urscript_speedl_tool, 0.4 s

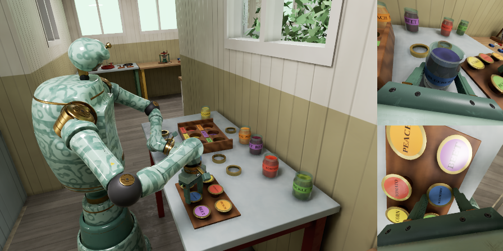R -17 628 758, 0 100 -1, -67 -1 -75, 62. L -10 620 1019, 91 34 -25, -26 -1 -97, 67. Base. Camera 662, -2 40 92, 100 6 0

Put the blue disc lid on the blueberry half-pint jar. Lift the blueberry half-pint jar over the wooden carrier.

speedl(in_tool([-0.001, -0.001, -0.064, 0.00, 0.00, -0.01]), a=5) # right
rq_move(131) # right
speedl(in_tool([0.051, 0.003, -0.012, -0.06, -0.01, 0.02]), a=5) # left
rq_move(127) # left
set_base([0.000, 0.000, 0.000])
